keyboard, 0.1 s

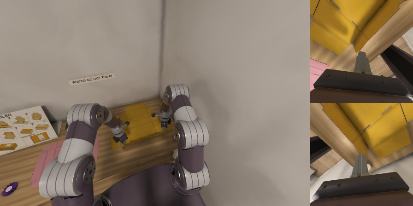R 78 744 444, 4 99 -11, 14 10 98, 0. L -229 745 324, 5 99 -11, 78 -11 -62, 0. Base. Camera 859, 0 71 71, 100 0 0

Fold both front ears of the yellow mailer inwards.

R> f1 z40 L> f1 w1 z40
